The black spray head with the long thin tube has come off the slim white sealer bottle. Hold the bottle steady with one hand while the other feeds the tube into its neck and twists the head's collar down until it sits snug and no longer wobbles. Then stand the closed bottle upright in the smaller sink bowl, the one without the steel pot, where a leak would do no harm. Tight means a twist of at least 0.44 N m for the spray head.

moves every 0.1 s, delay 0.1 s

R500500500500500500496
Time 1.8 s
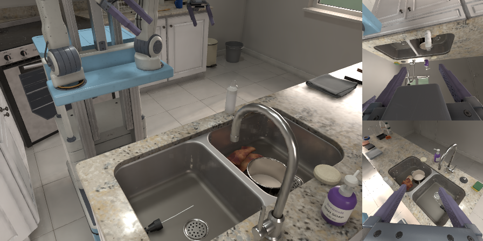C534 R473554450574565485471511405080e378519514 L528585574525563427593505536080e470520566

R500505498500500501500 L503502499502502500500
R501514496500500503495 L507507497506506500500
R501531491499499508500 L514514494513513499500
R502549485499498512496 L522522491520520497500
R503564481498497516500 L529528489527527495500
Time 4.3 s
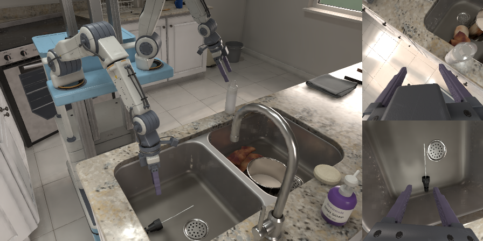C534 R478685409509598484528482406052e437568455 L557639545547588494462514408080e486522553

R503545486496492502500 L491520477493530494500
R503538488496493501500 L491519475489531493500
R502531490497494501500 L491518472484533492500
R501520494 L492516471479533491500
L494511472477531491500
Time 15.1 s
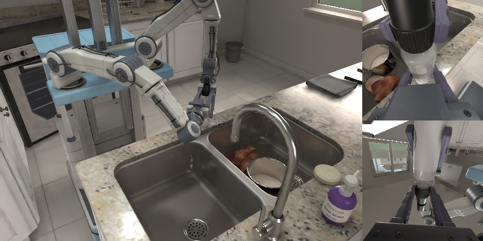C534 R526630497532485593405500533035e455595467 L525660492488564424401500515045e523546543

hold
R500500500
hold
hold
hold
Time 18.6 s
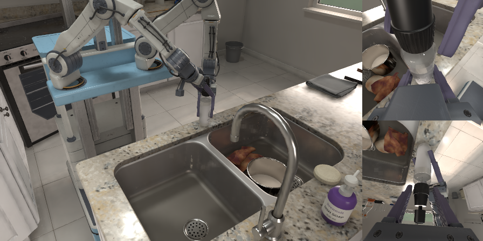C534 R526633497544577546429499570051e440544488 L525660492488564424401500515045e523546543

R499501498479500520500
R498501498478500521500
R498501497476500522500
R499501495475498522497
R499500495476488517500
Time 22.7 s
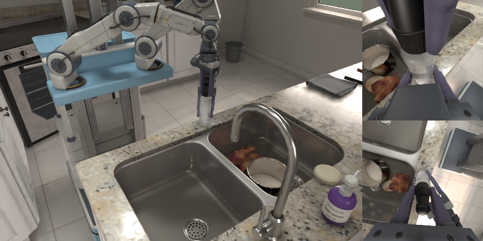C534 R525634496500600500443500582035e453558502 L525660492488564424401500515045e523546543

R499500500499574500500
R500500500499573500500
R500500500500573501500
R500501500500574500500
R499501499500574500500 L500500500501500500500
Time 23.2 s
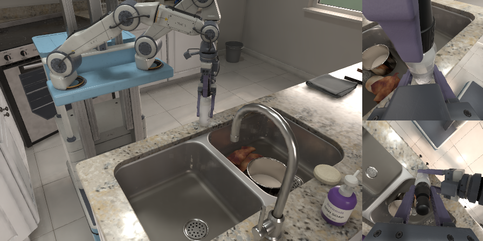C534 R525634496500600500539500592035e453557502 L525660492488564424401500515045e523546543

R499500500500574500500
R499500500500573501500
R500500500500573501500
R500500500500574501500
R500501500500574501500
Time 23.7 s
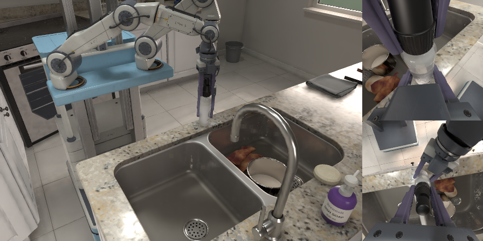C534 R525634495500600500599500516035e453557502 L525660492488564424401500516045e523546543

R499501500500574500500
R499501500500570500500
R499501500500563500500
R500500500500554501500
R500500500500544501500
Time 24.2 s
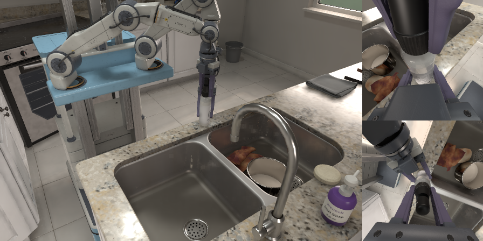C534 R525634495500600500569500427035e453557502 L525660492488564424401500516045e523546543

R500500500500536500500
R500500500500529500500
R500500500500522500500
R500500500
hold
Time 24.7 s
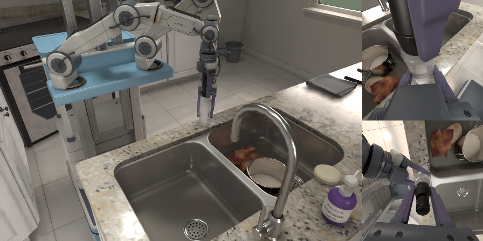C534 R525634495500600500526500403035e453558502 L525660492486564425402500518045e523546543

hold
hold
hold
L501500500500497500535
hold
hold
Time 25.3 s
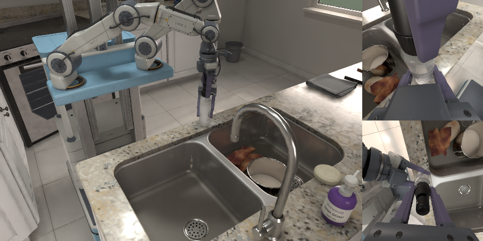C534 R525634495500600500522500403035e453558502 L525660492487564425401500517066e523546543

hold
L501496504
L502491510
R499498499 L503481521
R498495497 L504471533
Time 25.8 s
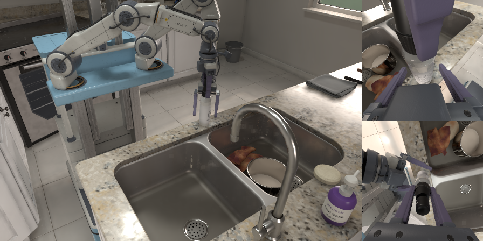C534 R525634495500600500521500402035e453558502 L525658494488564424401500515080e521544545

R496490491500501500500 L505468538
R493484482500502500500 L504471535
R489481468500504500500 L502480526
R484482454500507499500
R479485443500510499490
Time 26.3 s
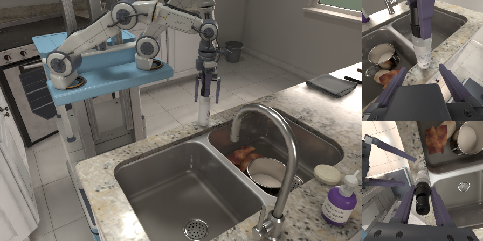C534 R523630489500600500519500402037e450554498 L527648507488564424401500515080e513536555

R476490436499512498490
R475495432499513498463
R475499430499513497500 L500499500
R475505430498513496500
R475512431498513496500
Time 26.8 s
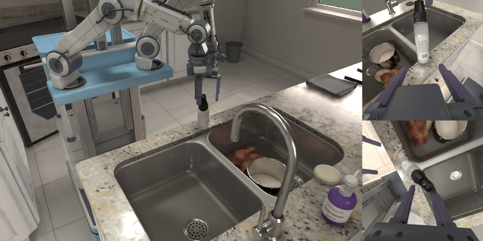C534 R513627463503600499502499400037e442548486 L527647508488564424401500515080e513536556

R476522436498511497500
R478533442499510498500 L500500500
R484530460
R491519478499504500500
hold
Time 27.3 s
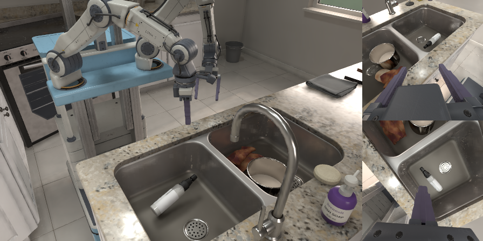C534 R504636441506600497488498401000e439549476 L527647508488564424401500515080e513536556

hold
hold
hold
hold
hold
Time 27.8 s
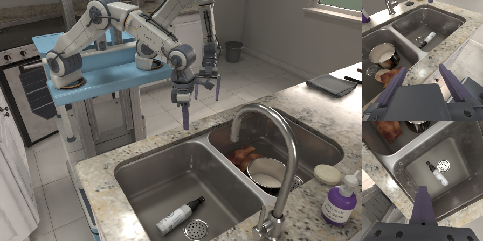C534 R504637440506600496487497401000e439549476 L527647508488564424401500515080e513536556

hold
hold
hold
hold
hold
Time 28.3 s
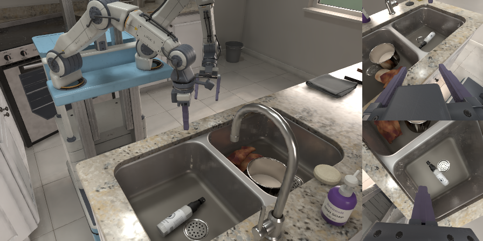C534 R504637440506600496487497401000e439549476 L527647508488564424401500515080e513536556

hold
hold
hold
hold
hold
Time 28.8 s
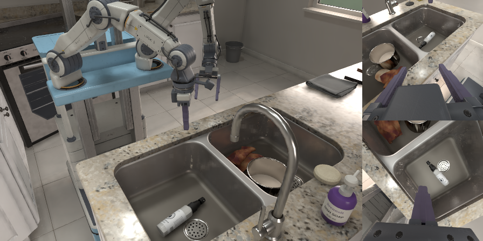C534 R504637440506600496487497401000e439549476 L527647508488564424401500515080e513536556

hold
R493497494500502499518 L499498495500504497500
R485493487499504498537 L497497489500510493500
R470487475497508495500 L494494478499518487500
R458483465496511493520 L492491468499526482500
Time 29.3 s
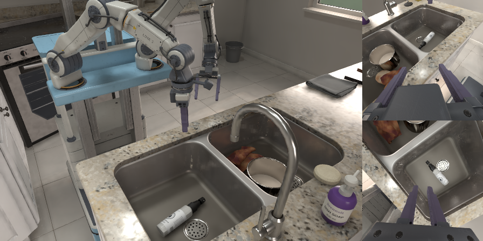C534 R502636438507600496486497401036e438548476 L527647506487565425402502519080e512535555

R447478456494514491500 L490490461498532477500
R441476450492516489518 L489489457497536475500
R437474448490517489500 L489490455495538474500
R436473447489518488506 L489491454494538473500
R435473447488518488500 L490493454493538473500
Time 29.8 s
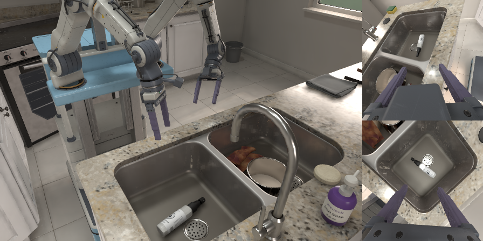C534 R479627420519597483465490407080e417533476 L523643490474568431427533560080e507533541

R435473447487519488500 L491495454492538473500
R435473446486519489500 L492498455491538474500
R435473446485519489500 L492500455490538474500
R437473447484518490500 L493502455489537474500
R440474451484517491500 L494504455489537474500
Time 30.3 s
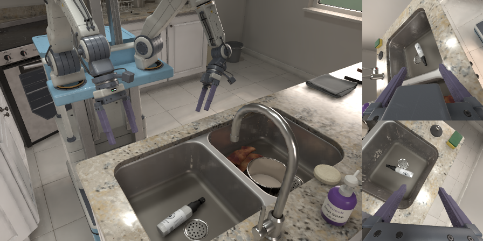C534 R453617399527588460440482422080e400526480 L519641472465571439484559579080e505535530

R450478460487514494500 L495508455488537474500
R462484471490511496500 L496511456488538475500
R477490483494507498500 L495514457488538475500
L496517458487538475500
L496520459487538476500
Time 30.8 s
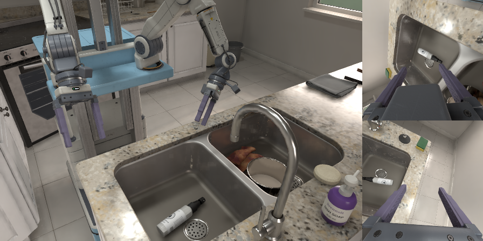C534 R436609386525578443427477436080e395524482 L516645454461575447544566560080e506542518

L496524460487538476500
L496527461487538477500
L495531462486538477500
L495534463486539477500
L494538464486539477500
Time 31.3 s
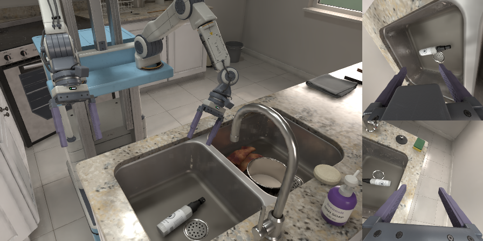C534 R436609386524578442426476437080e395524482 L514656438459578454584552513080e507554504

L493541466486539478500
L492544467486539479500
L490547468486540479500
L488550469486539480500
L485554469487535482500
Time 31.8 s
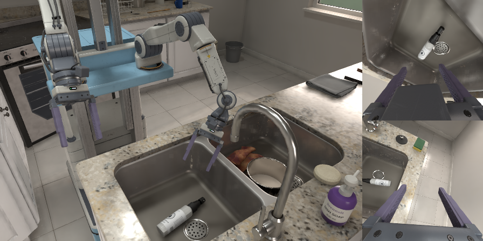C534 R436609386524578442426476437080e395524482 L511673425459582461587523456080e506572492

L482558469489530486500
L479561469492522490500
L477560471494515494500
L479551476496509496500
L483539483497506498500
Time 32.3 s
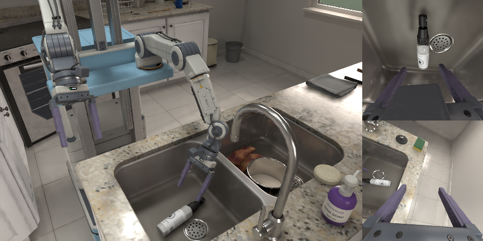C534 R436609386524578442426476437080e395524482 L503696413459584465568503426080e502596483

L490523490
hold
hold
hold
hold
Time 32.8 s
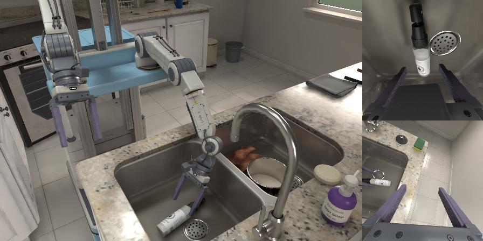C534 R436609386524578442426476437080e395524482 L499704410458584465565500424080e500603482

L497505498500500500491
L495511495500500500488
L490520491
L487527489
L486529488
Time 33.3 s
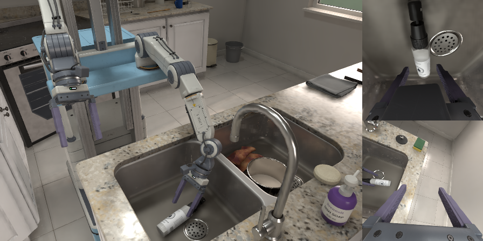C534 R436609386524578442426476437080e395524482 L498708408458584465565500424068e499610481

L487528489
L490521491
L493515494499499500460
L496508496499499500460
L498504498499499500460
